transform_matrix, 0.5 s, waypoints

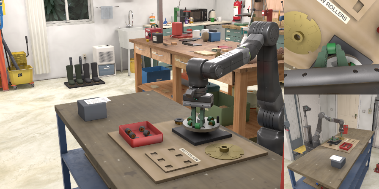R 537 125 1193, 0 1 -100, 71 -70 0, 19. Base. Camera 1196 1336 1705, -32 -91 -27, -94 34 -3
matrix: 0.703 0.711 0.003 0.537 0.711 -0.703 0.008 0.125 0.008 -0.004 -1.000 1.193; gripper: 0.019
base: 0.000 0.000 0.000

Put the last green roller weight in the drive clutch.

matrix: 0.426 0.905 -0.002 0.486 0.905 -0.426 0.003 0.067 0.001 -0.003 -1.000 1.194; gripper: 0.000
